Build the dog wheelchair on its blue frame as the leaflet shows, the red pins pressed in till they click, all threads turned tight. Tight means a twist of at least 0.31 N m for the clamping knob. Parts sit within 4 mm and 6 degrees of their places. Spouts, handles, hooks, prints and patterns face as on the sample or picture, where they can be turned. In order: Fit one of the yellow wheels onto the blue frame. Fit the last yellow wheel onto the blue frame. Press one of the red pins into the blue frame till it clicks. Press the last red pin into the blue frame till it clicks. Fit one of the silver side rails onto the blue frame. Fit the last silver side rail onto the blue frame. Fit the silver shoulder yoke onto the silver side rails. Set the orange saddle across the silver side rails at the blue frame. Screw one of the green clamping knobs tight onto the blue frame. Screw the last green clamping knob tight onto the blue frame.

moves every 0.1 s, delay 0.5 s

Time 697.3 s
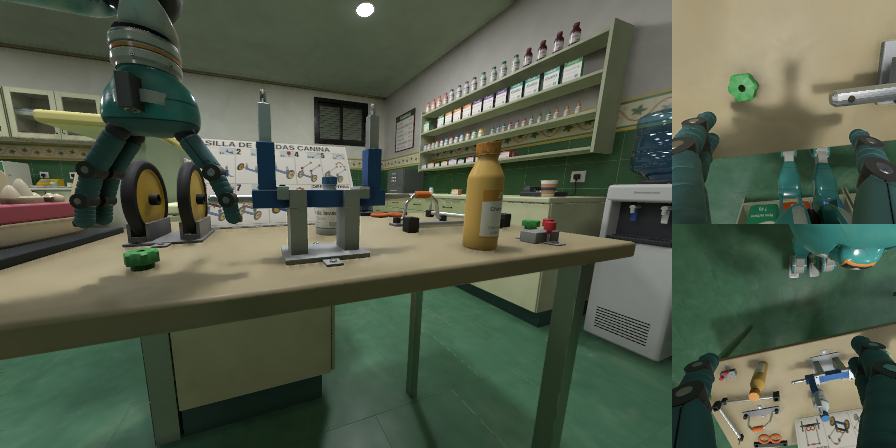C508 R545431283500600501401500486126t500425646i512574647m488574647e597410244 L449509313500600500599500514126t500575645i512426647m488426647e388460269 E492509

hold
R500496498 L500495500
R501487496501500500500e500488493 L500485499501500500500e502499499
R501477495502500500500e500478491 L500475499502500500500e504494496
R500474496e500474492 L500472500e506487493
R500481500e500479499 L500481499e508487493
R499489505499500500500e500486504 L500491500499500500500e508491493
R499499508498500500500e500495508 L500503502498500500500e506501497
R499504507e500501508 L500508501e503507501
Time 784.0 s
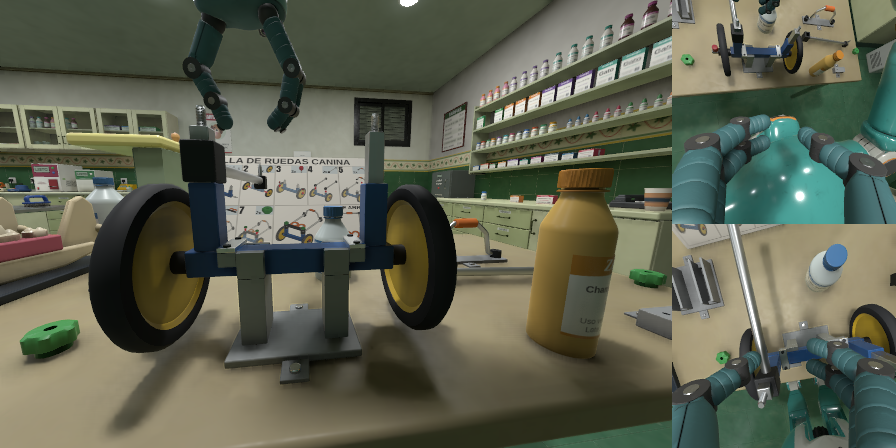C508 R476482317497598518600504494044t500469645i512530647m488530646e549436288 L476438239534587537594467491026t500522645i512479646m488479646e395424242 E492509

R550524518496525502500e535510494
R548528517496525502500
R546531516497525502500
R545536516497525501500
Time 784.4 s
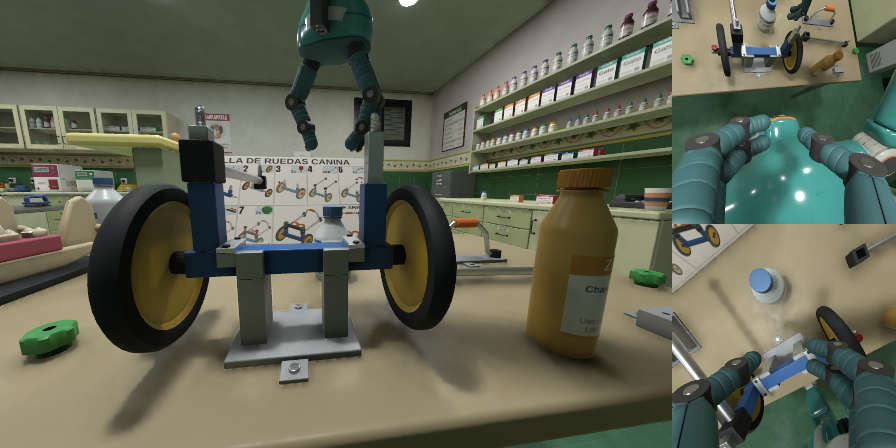C508 R499487325498599514591508459044t500469645i512530647m488530646e569439289 L476438239534587537594467491026t500522645i512479646m488479646e395424242 E492509

R545535516497525501500
R545535517497524501500
R545535516497524501500
R541534515498523500500
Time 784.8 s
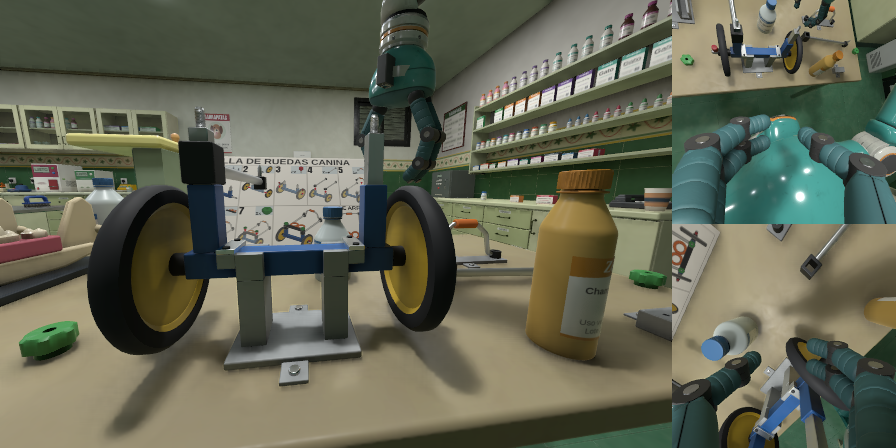C508 R521497333498600510569508428044t500469645i512530647m488530646e585444287 L476438239534587537594467491026t500522645i512479646m488479646e395424241 E492509

R537529513498521500500
R528522510498516500500
R519515507499510499500
R510508504500505499500
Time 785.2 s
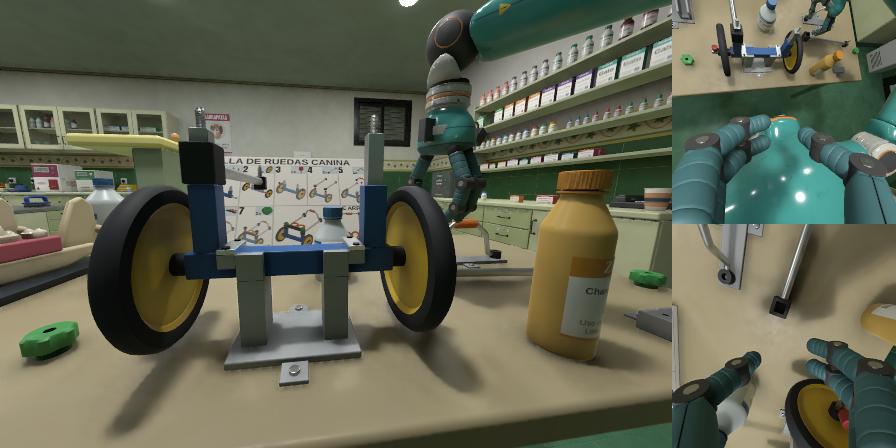C508 R541512340499600505538505408044t500469645i512530647m488530646e595452285 L476438239534587537594467491026t500522645i512479646m488479646e395424241 E492509

R503503501500502500500
R500500500
hold
hold
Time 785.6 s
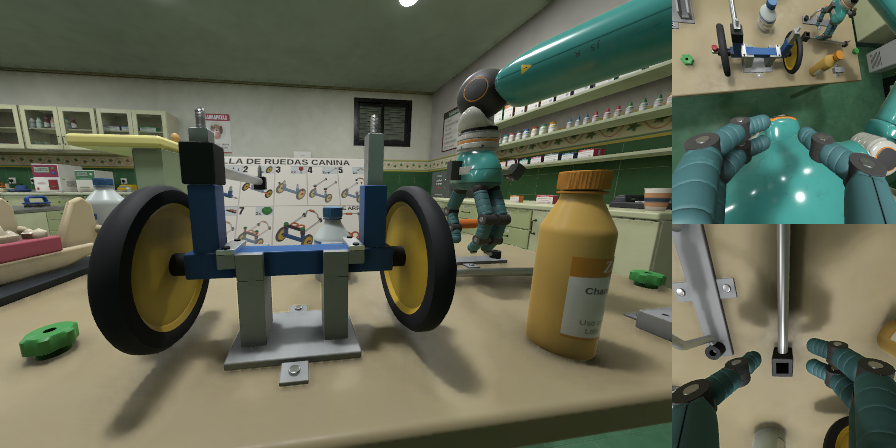C508 R557525345499600502509502400044t500469645i512530647m488530646e600458284 L476438239534587537594467491026t500522645i512479646m488479646e395424241 E492509

hold
R500503500t500504500i500496500m500496500e499497500
R500508499t500505500i500495500
R500513498m500496500
